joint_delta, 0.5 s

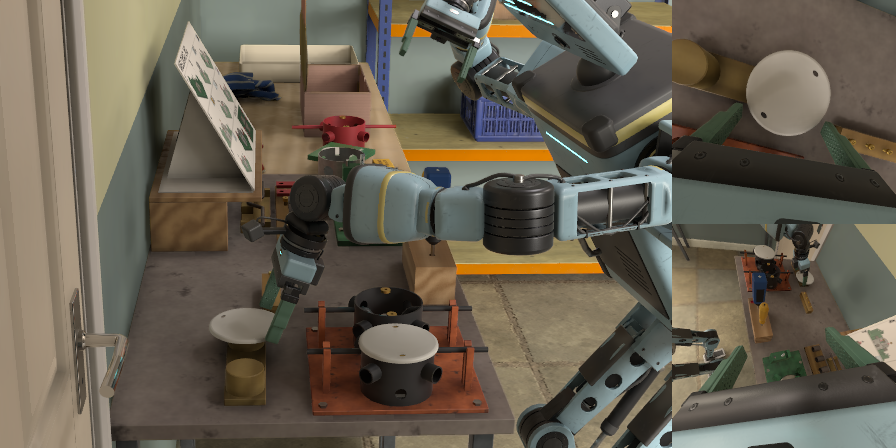R joints 65 80 23 134 -55 86 -24, 324 -281 1171, 45 62 -64, 89 -24 40, 110. L joints 122 20 -99 67 -100 68 45, 702 135 876, 36 -2 -93, -8 -100 -1, 110. Torso joints 365. Camera 950 1637 1630, -21 -91 -37, -98 22 2

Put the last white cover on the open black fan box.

R500500499500500500500500 L488477502450504491473500
